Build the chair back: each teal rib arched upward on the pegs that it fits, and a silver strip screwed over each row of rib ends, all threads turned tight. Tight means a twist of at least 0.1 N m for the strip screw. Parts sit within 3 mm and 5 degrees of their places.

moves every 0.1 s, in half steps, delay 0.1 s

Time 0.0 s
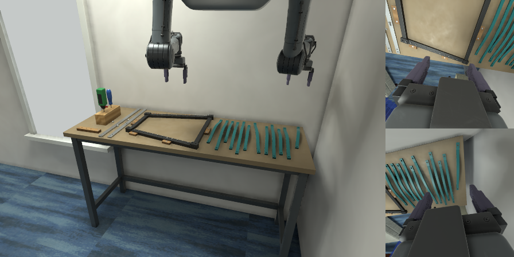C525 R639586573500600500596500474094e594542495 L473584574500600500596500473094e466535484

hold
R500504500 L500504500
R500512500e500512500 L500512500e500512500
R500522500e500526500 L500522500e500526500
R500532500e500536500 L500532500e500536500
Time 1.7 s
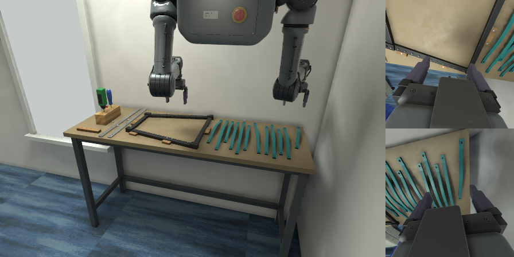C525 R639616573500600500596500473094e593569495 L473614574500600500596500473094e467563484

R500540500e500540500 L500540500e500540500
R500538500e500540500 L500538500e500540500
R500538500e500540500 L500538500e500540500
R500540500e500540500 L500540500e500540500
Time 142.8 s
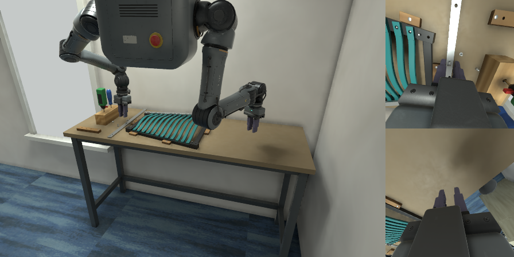C525 R573635531500600500560500420024e511587465 L388644596496599487406500534021e345541560

hold
hold
L507524524499508501500
L513548547499516501500
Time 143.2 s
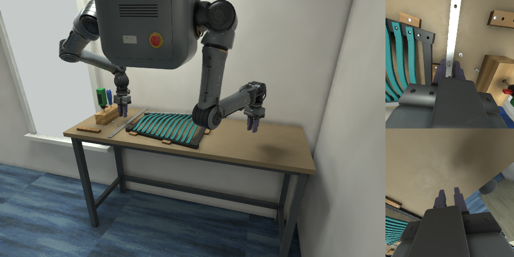C525 R573635531500600500560500420024e511587465 L388644597495599487406500535021e345541560

L517552545501514501500
L508546531501508501500
L501534516
L501524504
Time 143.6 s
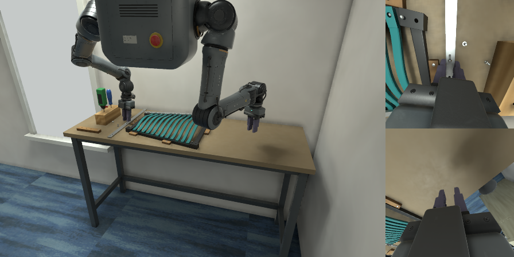C525 R573635531500600500560500420024e511587465 L390655605494599487410500543021e355548565

L500514500
hold
hold
L501500501500500500479
hold
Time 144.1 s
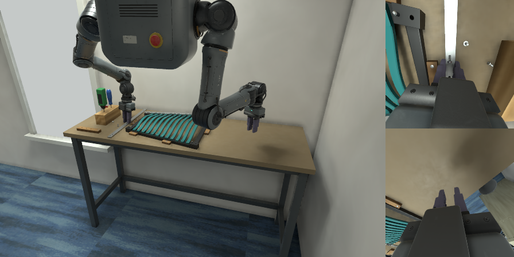C525 R573635531500600500560500420024e511587465 L390658605493599487410499543021e357549566

L500500500
hold
hold
hold
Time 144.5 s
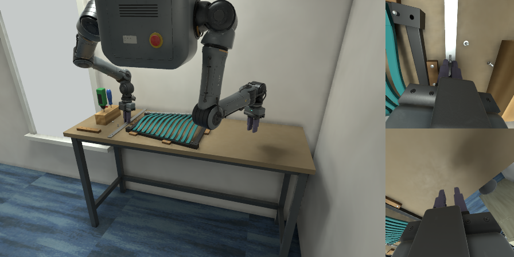C525 R573635531500600500560500420024e511587465 L390658605493599487410500543010e357549566

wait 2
L501468501501500496500
L504440501504500490500
L511438506513498473500
L524450507523498455500
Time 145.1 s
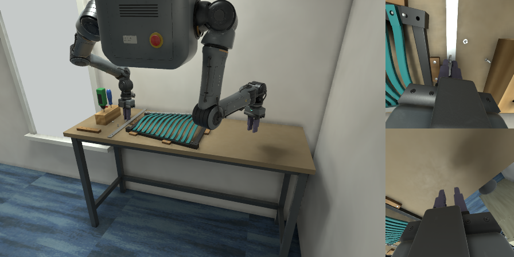C525 R573635531500600500560500420024e511587465 L391651606497599489410502543010e353546564

L537464511531502449500
L548474517537506452500
L554482520544508456500
L552488521550506462500
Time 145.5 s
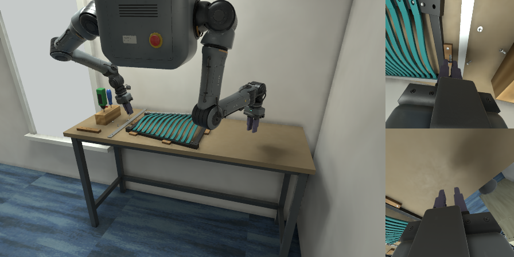C525 R573635531500600500560500420024e511587466 L399642608531595510415523547010e337538552

L551490523554506469500
L548490526557504475500
L535494535558500479500
L517498545559496483500
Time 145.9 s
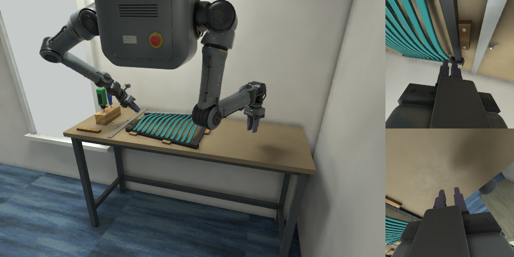C525 R573635531500600500560500420024e511587466 L410640614553574541423522560010e333539543

L486504551558490487500
L463506545554486492500
L467506527535488496500
L482506510516492499500
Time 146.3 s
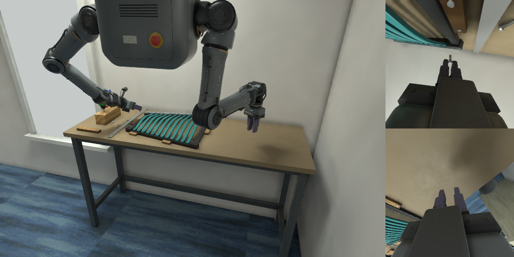C525 R573635531500600500560500420024e511587465 L409640624556545570421504561010e337551538

hold
hold
L499500501
hold
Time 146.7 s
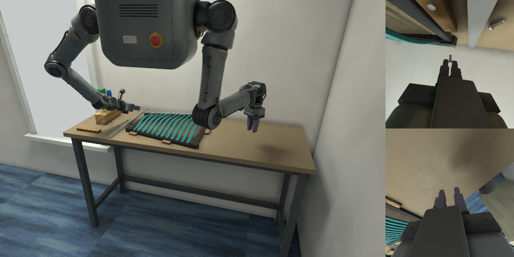C525 R573635531500600500560500420024e511587465 L406640625554539575419500559010e339554536

L500500500
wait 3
L518508527
L537514551
L544514555
L535514547500500500500
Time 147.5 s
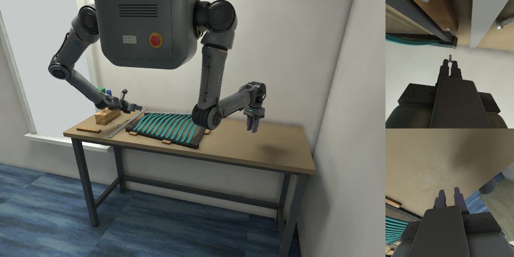C525 R573635531500600500560500420024e511587465 L410642631554539574419500559010e343557539

L523514534
L516512524
L508512511
L503514503
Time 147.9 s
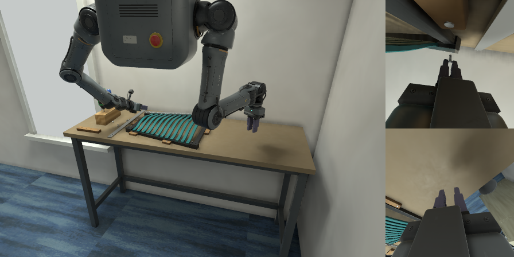C525 R573635531500600500560500420024e511587465 L416645639554539574419500559010e351562543

hold
hold
hold
L500506500
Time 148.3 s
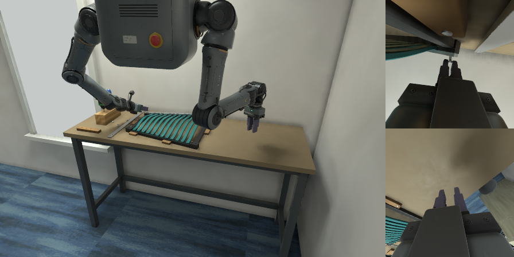C525 R573635531500600500560500420024e511587465 L417647640554539574419500559010e352563544

L500512500
hold
hold
hold
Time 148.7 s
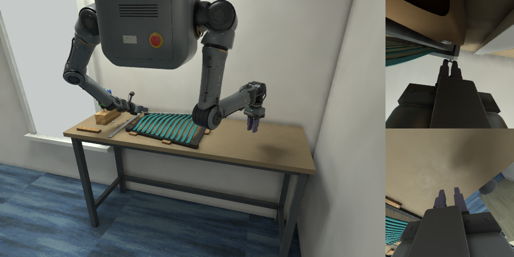C525 R573635531500600500560500420024e511587465 L417648640554539574419500559010e353564544

L501500501500500500511
hold
hold
hold
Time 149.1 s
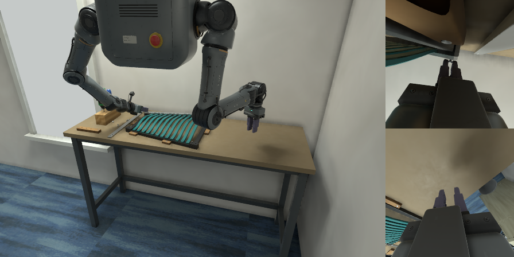C525 R573635531500600500560500420024e511587465 L417648640554539574419500559010e353564544

hold
hold
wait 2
L497462497503496494500
L493428490506486489500
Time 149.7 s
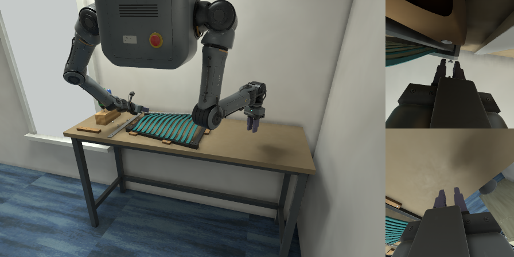C525 R573635531500600500560500420024e511587465 L417648640554539574419500559021e353564544

L476438467506470480500
L465462448504454470513e480510441
L466480443496448462500
L470490456487450456500
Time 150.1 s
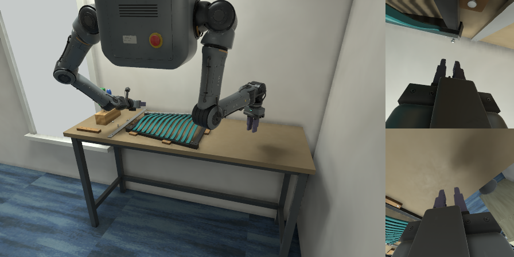C525 R573635531500600500560500420024e511588466 L412636634541529586409511540021e346562535

L473498467483454455500
L476500470480456455500
L479502470480456455500
L479504470479456456500
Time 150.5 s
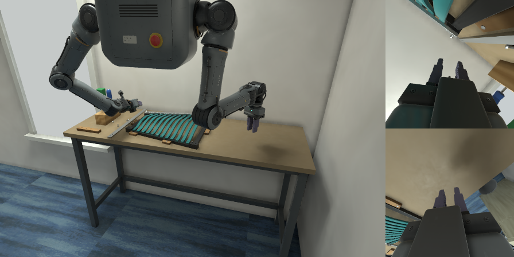C525 R573635531500600500560500420024e511588466 L406634625519531593411545503034e346566525

L480506472477456458500
L479504473477454458500
L482506473476454459500
L483506472476454459500
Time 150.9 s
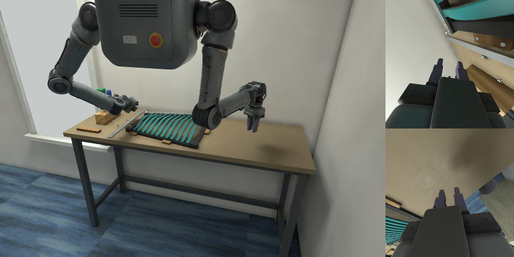C525 R573635531500600500560500420024e511588466 L401635619499544590436569465034e348569518

L483506472475454460500
L483508472475454463500
L484508473475452463500
L486508472475452463500
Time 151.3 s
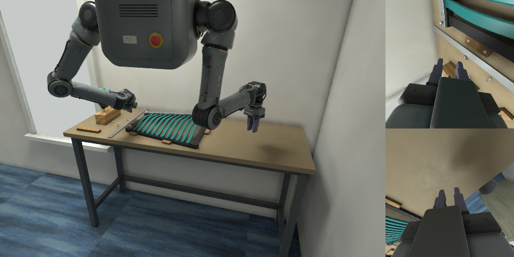C525 R573635531500600500560500420024e511588465 L397637612485563576477573435034e350571512

L487506473473452465500
L487506473472450466500
L487506470472450469500
L489506469470450470500
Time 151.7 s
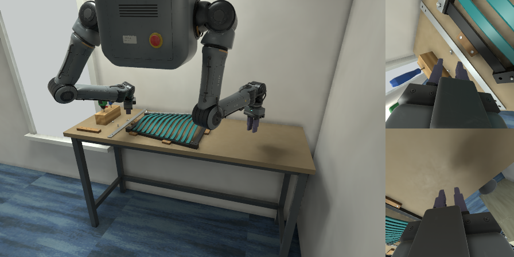C525 R573635531500600500560500420024e511588465 L394638606480582554524557422034e358576503

L487506467472450472500
L489506469475448472500
L487506467479444473500
L487506467480442475500
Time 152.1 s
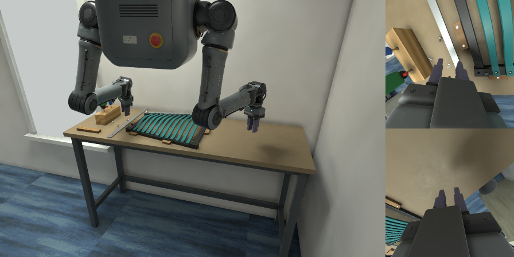C525 R573635531500600500560500420024e511588465 L391639599485595527564531430034e383586495

L486504466479442476500
L485502465477446480500
L477504458480458486500
L470506450487472490500
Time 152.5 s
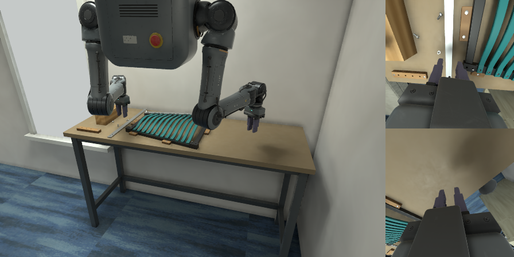C525 R573635531500600500560500420024e511588465 L388641591496600507592507462034e398588497

L479504462493486496500
L490502482
hold
L499500501500502500500
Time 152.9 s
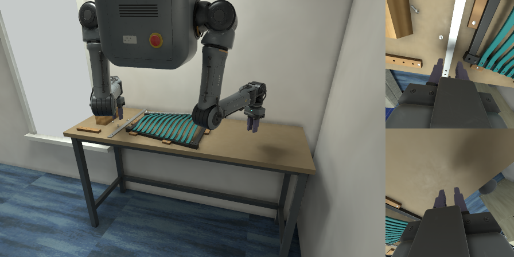C525 R573635531500600500560500420024e511588465 L384641583500600500597500474034e401588495

hold
L500500500
L500502506
L508512531
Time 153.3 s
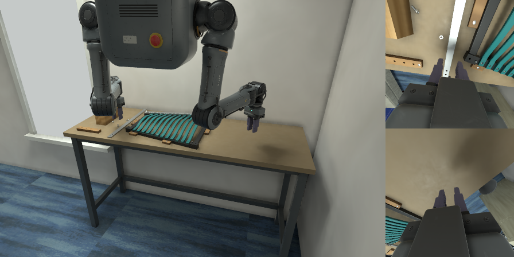C525 R573635531500600500560500420024e511588465 L384641583500600500596500473034e402588495

L518524561
L522532582
L524536589
L522542582
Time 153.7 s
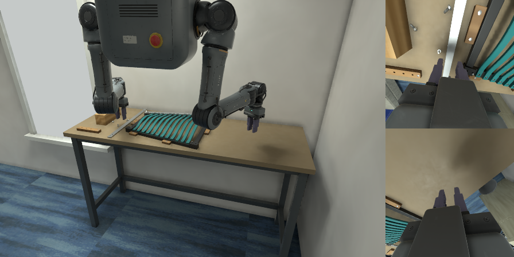C525 R573635531500600500560500420024e511588465 L387646595500600500596500473034e401589506

L520544565
L511544537
L504542510
L501526499
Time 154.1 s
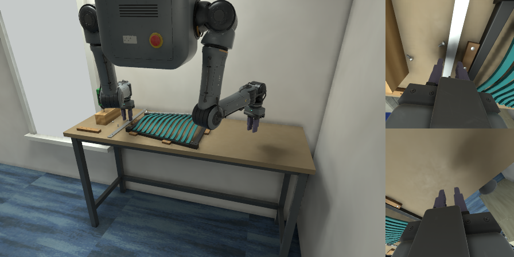C525 R573635531500600500560500420024e511588465 L391656609500600499596500473034e402588521

hold
hold
L500500500500500500466
hold
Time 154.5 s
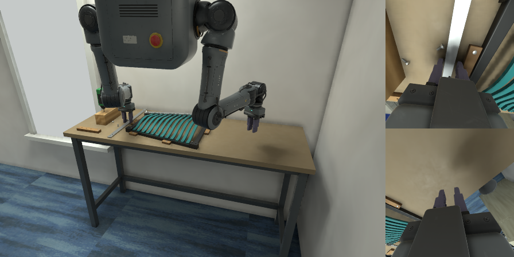C525 R573635531500600500560500420024e511588465 L391659609500600500596500474034e403588521

hold
hold
hold
hold
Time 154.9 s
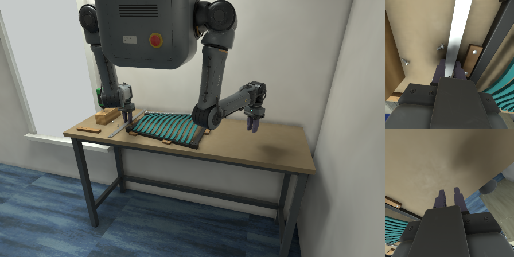C525 R573635531500600500560500420024e511588465 L391659609500600500596500474024e403588521

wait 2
L500464500
L501430499
L506422494500510500500
L517434486500520500500
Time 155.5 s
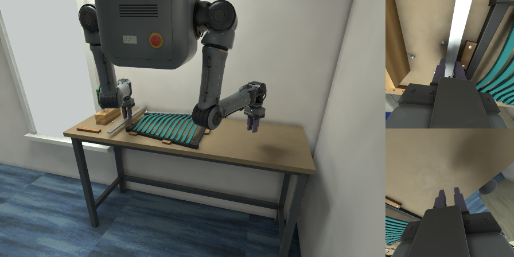C525 R573635531500600500560500420024e511588465 L392650609500600500596500472024e402588520

L528458477501526499500
L535482470500532500500
L537494469500534500500
L534498472500534500500
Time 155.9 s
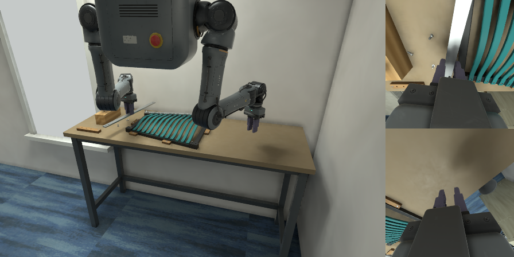C525 R573635531500600500560500420024e511588466 L398642603499600500587501451024e400589514

L534500475499534499500
L534500475499534499500
L531498475501534499500
L530498476501534499500
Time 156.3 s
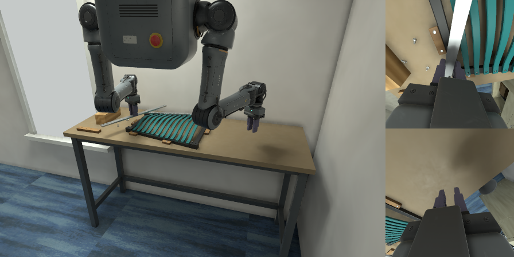C525 R573635531500600500560500420024e511588465 L406642597500600500571500430024e401589508

L530498476500534500500
L530498476500534500500
L530500476500534500500
L530500476500534500500
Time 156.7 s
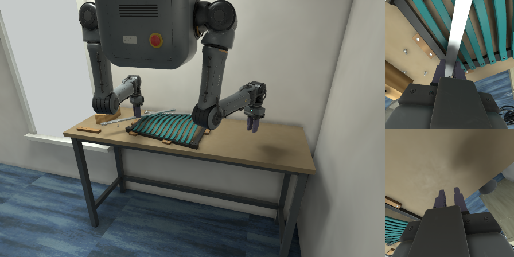C525 R573635531500600500560500420024e511588465 L412642591500600500549500413024e401589502

L528498477500534500500e493498482
L528498477499534499500e494498483
L530498476500534497500
L530498476501534499500
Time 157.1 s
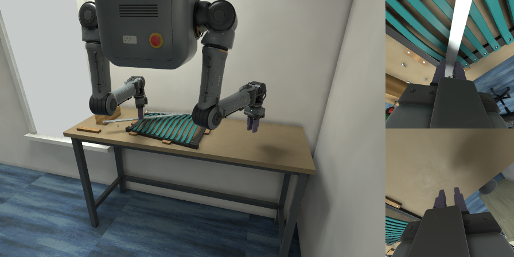C525 R573635531500600500560500420024e511588465 L419642586500600500524500403024e400588498

L531500475500534500500
L530500476500534500500
L533498476500534500500
L533498473500534500500
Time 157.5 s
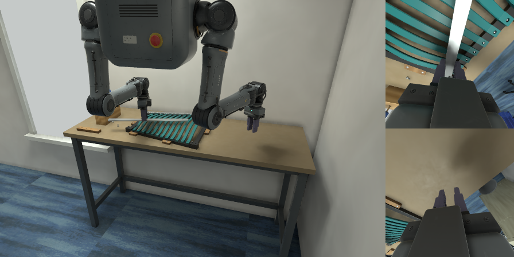C525 R573635531500600500560500420024e511588465 L426642580500600500497500400024e399588494

L534498472499534499500
L537498472500534497500
L540500469501534499500
L538500468500532500500
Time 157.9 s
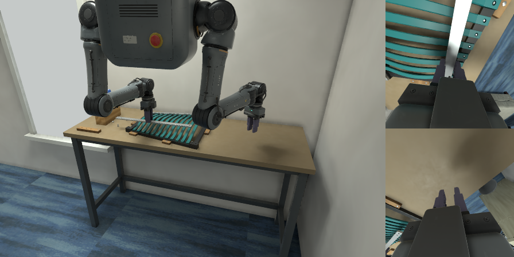C525 R573635531500600500560500420024e511588465 L434642574500600500470500405024e397587492

L526498477499522499500
L516498490499512499500
hold
hold
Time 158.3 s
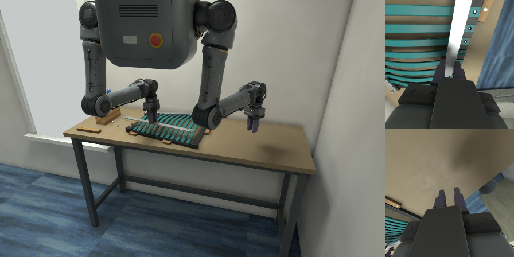C525 R573635531500600500560500420024e511588465 L439642569500600500456500410024e395587490

hold
hold
L510508479
L521516459
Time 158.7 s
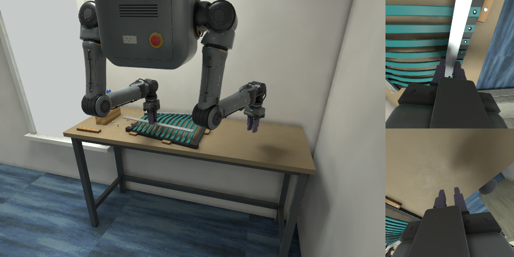C525 R573635531500600500560500420024e511588465 L439642569500600500456500410024e395587491

L524520451
L523518458
L518514468
L513510476
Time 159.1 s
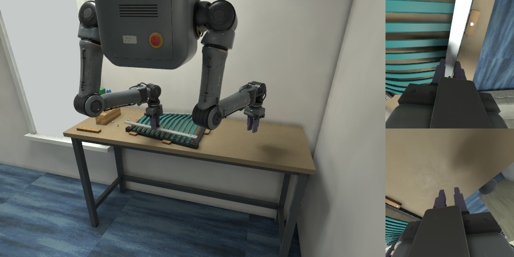C525 R573635531500600500560500420024e511588465 L444647559500600500456500410024e388585489

L507512487
L503514497
L501514501
L500512500
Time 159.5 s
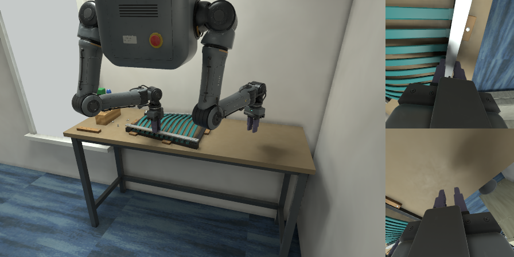C525 R573635531500600500560500420024e511588465 L445650557500600500456500410024e386585489

L500514500
L500514500
L500508500
hold
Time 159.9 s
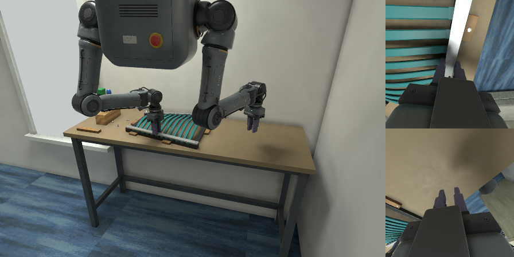C525 R573635531500600500560500420024e511588465 L445653557500600500456500410024e386585490

hold
L500504500500500500510
L500504500500500500508
hold
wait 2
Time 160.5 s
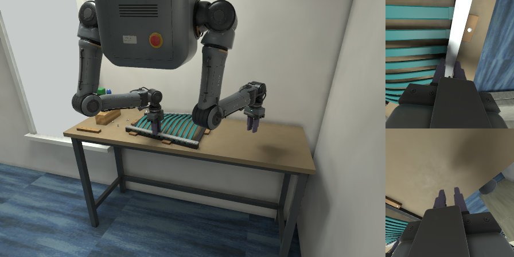C525 R573635531500600500560500420024e511588465 L445653557500600500456500410025e386585490

hold
hold
hold
L497466500500492500500
L492434503501482501500
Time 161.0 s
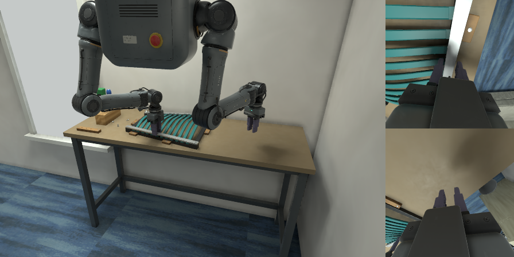C525 R573635531500600500560500420024e511588465 L445652557500600500457500410032e386585490

L476438510503464503500
L456458521504444504489
L446474525506436506500
L443484525507434504500
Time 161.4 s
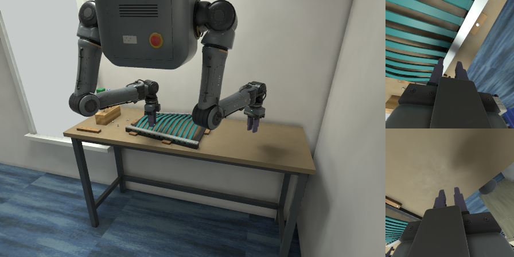C525 R573635531500600500560500420024e511588466 L438640560498600502489502401032e384584488

L443490525506434503500
L443492525506436503500
L449490525508436503500
L449488525508434503500
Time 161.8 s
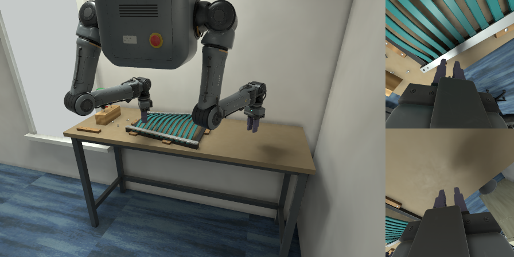C525 R573635531500600500560500420024e511588466 L426638566494600505539507408021e379583488

L448490524507436501500
L449492523507436499500
L450492524507436499500
L450494524508436500500
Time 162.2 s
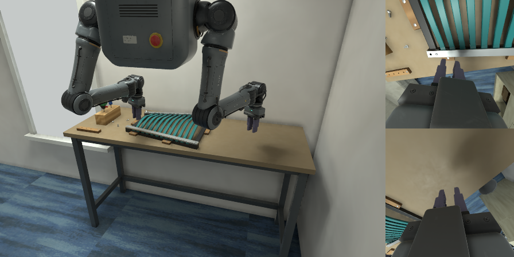C525 R573635531500600500560500420024e511588466 L415636571491599507579511439021e377582488

L449496525508436500500
L448496527507434499500
L450498527507434499500
L449502528508436497500
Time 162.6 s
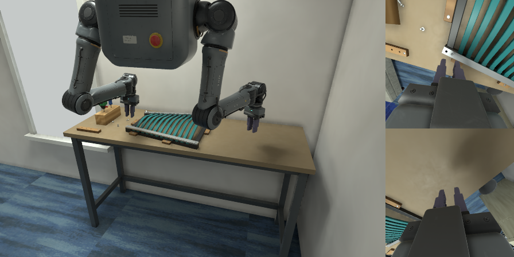C525 R573635531500600500560500420024e511588466 L403635577488599507598513486021e377583490

L446506531508436497500
L446508531508436497500
L446510534508436497500
L445514535508436497500
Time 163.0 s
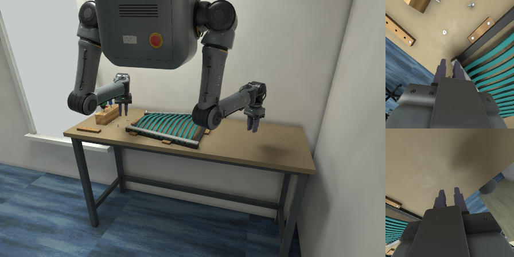C525 R573635531500600500560500420024e511588465 L391636584487599507593509536021e380585493

L443522537507436496500
L442526541507436496500
L443532545507440496500
L446534542506446497500
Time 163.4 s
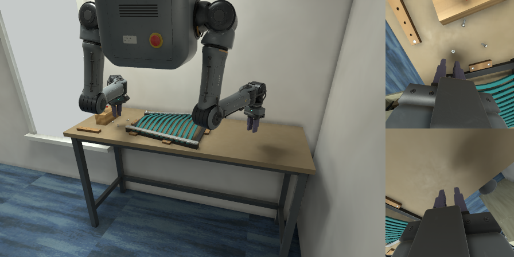C525 R573635531500600500560500420024e511588465 L379641593488599506564503577021e387587501

L467524527504464499500
L486512511503486500500
hold
L499500501
